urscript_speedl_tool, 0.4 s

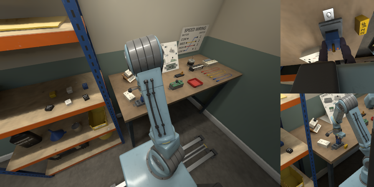R 16 543 501, 0 100 0, 41 0 -91, 29. Camera 595, 0 71 70, 100 0 0

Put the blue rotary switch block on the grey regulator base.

speedl(in_tool([0.001, 0.000, 0.022, 0.00, 0.00, 0.00]), a=5)
rq_move(191)
